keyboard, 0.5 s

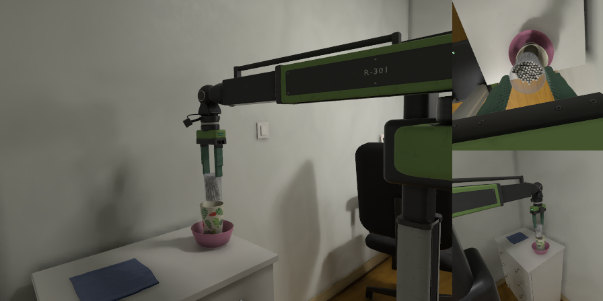R -54 171 991, 0 100 0, -62 0 78, 61. Camera 426, 0 10 100, 100 4 0

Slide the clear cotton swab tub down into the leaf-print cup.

> a3 w5 x5
